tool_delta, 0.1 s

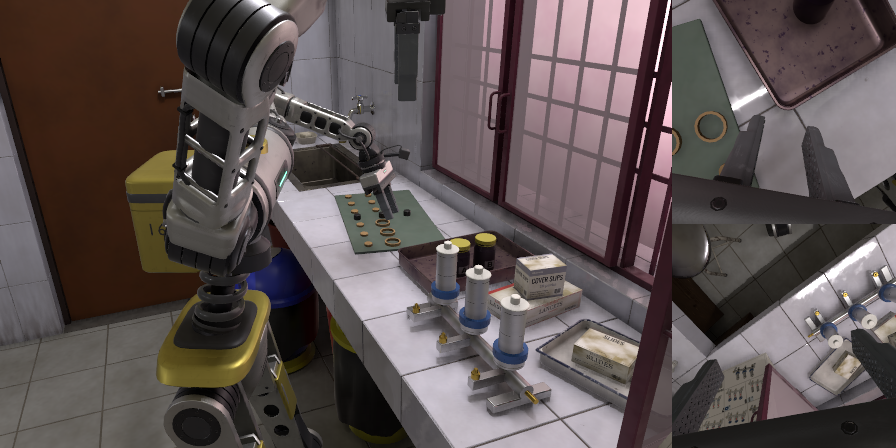R 81 110 689, 0 100 0, 6 0 100, 110. L 123 536 1301, 34 93 -13, -40 2 -92, 34. Base. Camera 1506, -1 40 92, 100 4 0

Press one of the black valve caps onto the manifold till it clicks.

R500500500 L463459500504502491500 B500500500
